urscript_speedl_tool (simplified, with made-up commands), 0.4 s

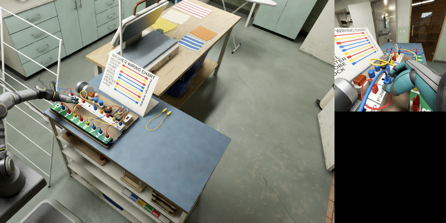R -455 1138 1091, 39 66 64, 86 -2 -50, 12, tips 12 27 104, 19 51 105, 3 52 105. Base. Camera 2156, 9 73 68, 99 -12 0

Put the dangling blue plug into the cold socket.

speedl(in_tool([-0.004, 0.001, 0.003, 0.00, 0.00, 0.00]), a=5)
rq_move(255)
set_thumb([0.000, 0.000, 0.000])
set_index([0.000, 0.000, 0.000])
set_middle([0.000, 0.000, 0.000])
set_base([0.000, 0.000, 0.000])
